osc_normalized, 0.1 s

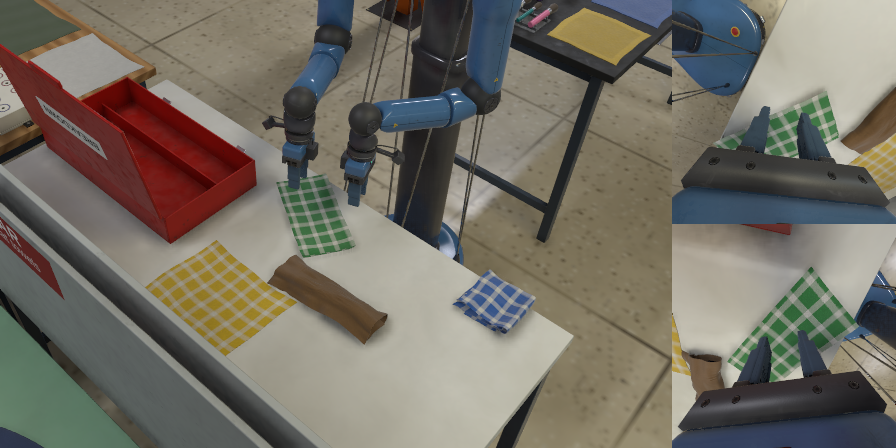R 422 -36 92, 7 2 -100, -92 -37 -8, 39. L 366 114 94, 8 2 -100, 93 37 8, 39. Base. Camera 1357 899 1305, -53 -45 -72, -67 74 3

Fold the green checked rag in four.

[0.043, 0.014, -0.008, -0.004, 0.014, 0.093, 0.18, -0.007, -0.034, -0.006, -0.003, 0.010, 0.102, 0.16, 0.000, 0.000, 0.000]
